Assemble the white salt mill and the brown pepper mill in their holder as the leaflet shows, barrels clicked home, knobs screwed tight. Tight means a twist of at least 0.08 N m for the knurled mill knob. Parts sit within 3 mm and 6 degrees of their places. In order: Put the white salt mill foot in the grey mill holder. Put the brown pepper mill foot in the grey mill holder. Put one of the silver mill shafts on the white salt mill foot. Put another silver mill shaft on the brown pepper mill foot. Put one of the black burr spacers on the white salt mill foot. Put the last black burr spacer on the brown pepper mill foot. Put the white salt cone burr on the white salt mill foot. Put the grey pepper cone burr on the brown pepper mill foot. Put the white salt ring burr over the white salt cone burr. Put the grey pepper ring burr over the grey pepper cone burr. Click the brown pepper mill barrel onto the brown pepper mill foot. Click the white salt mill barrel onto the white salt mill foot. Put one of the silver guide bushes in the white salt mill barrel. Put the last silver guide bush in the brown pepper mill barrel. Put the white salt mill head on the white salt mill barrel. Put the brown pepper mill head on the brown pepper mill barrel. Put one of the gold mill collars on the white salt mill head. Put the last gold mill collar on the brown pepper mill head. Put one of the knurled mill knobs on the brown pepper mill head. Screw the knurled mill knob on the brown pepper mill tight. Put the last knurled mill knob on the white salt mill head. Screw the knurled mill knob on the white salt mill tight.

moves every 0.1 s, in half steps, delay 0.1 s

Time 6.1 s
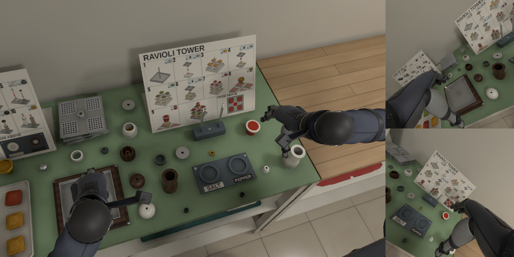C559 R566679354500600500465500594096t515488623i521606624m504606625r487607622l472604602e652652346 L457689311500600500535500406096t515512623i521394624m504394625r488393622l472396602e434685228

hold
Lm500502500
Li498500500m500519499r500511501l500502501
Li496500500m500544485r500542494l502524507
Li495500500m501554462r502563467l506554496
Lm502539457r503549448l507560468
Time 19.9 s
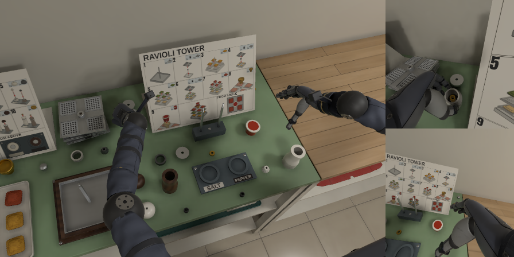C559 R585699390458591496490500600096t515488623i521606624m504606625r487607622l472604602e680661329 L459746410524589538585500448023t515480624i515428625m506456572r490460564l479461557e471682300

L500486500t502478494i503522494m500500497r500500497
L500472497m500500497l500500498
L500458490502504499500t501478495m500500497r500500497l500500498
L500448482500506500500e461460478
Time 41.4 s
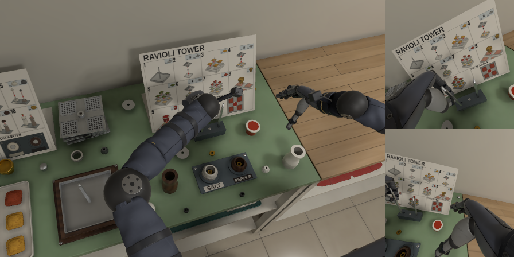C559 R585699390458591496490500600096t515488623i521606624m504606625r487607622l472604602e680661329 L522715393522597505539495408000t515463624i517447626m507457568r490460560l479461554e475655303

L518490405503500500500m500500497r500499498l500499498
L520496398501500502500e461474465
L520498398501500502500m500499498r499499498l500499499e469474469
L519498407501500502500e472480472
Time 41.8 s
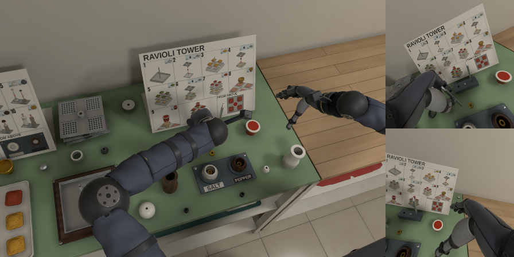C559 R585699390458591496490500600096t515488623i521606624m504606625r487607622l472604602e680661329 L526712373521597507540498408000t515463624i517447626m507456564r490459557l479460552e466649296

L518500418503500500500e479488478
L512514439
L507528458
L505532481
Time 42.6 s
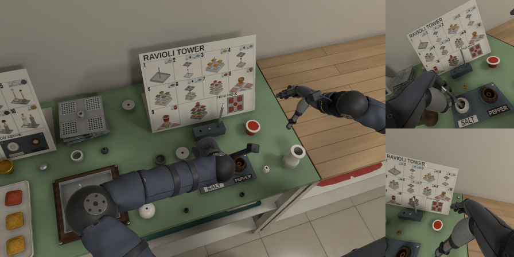C559 R585699390458591496490500600096t515488623i521606624m504606625r487607622l472604602e680661329 L530719356521597509540499408000t515463624i517447626m507455564r490458556l478459551e461650292

hold
L501500502503500503500
L501502502505500506500t502490497m500499499r500499500l500499500
hold
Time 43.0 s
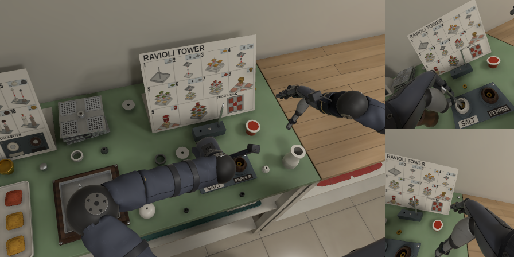C559 R585699390458591496490500600096t515488623i521606624m504606625r487607622l472604602e680661329 L530719356520598510540501408000t515463624i517447626m507455564r490458556l478459551e461650292

hold
hold
L498504501
L500508503
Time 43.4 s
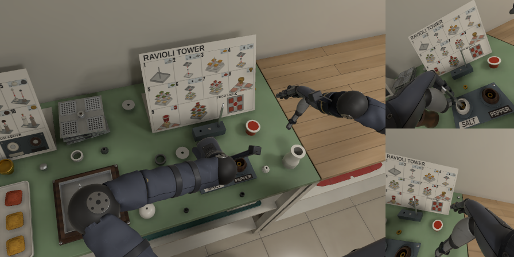C559 R585699390458591496490500600096t515488623i521606624m504606625r487607622l472604602e680661329 L530719356518598511540503408000t515463624i517447626m506454563r490457556l478458551e462650292

L501510502
L500508500
L500508500
L499510498
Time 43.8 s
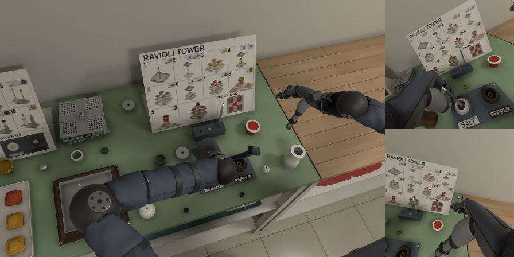C559 R585699390458591496490500600096t515488623i521606624m504606625r487607622l472604602e680661329 L530721356518598510540502408000t515463624i517447626m506454563r490457556l478458551e462651293

L499512498e501500502
L500512500
hold
L500504500
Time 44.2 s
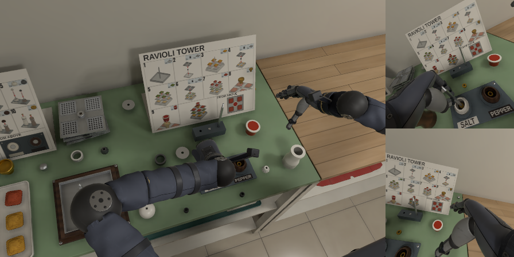C559 R585699390458591496490500600096t515488623i521606624m504606625r487607622l472604602e680661329 L530724356519598511540502408000t515463624i517447626m506454563r490457556l478458551e462652293

hold
L499500498
hold
hold
Lt501495498i500505498
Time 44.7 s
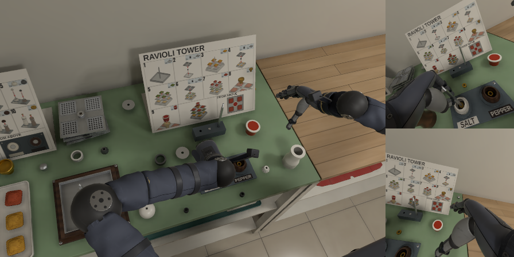C559 R585699390458591496490500600096t515488623i521606624m504606625r487607622l472604602e680661329 L530724356518598511540502408000t515463624i517447626m506454563r490457556l478458551e462652294

Lt500501500i500501500
Lt500501500i500499500
Lt500502500i500497500
Lt500503500i500496500
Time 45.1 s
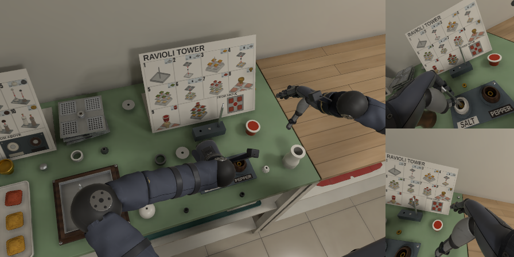C559 R585699390458591496490500600096t515488623i521606624m504606625r487607622l472604602e680661329 L530724356518598511540502408000t515465624i517446626m506454563r490457556l478458551e462652294

Lt500508500i499490500m500500502r500501502l500501501
Lt500512500i499485500m500502507r500502504l501502505
Lt500508500m500501504r500501503l500501503
Lt500504500m500501506r500501506l501502503
